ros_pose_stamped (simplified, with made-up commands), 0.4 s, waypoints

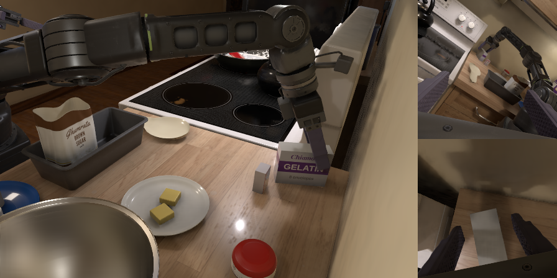R 330 -866 74, 17 -38 -91, -92 -40 0, 70. L 401 111 205, -8 -99 -7, -91 4 41, 110. Camera -248 -904 406, 77 38 -51, 47 -88 4
right_pose: {position: {x: 0.3303, y: -0.8658, z: 0.0745}, orientation: {x: 0.818, y: -0.535, z: 0.178, w: 0.114}}
right_gripper: {position: 0.0705}
left_pose: {position: {x: 0.4007, y: 0.1111, z: 0.2048}, orientation: {x: 0.599, y: -0.420, z: 0.348, w: 0.586}}
left_gripper: {position: 0.1100}

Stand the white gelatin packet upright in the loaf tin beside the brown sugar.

right_pose: {position: {x: 0.3327, y: -0.8725, z: 0.0632}, orientation: {x: 0.817, y: -0.535, z: 0.181, w: 0.118}}
left_pose: {position: {x: 0.4005, y: 0.1112, z: 0.2049}, orientation: {x: 0.598, y: -0.420, z: 0.348, w: 0.586}}
